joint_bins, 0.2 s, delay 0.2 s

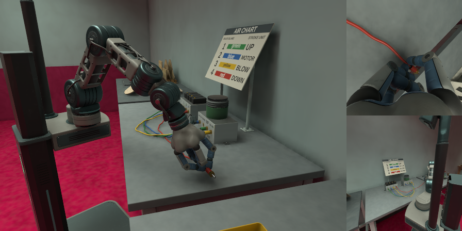R joints 102 -23 36 95 -15 27 38, 204 -655 34, 30 -31 -90, -33 -92 21, 0, tips 0 22 127, 22 0 155, 0 -18 95, 3 0 147. Torso joints 582. Base. Camera -270 -1094 420, 60 74 -31, 77 -63 -1

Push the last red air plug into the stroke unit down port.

128 123 119 132 125 140 107 0 128 128 128 128 128 128 128 128 128 129 128 127 128 128 128 128
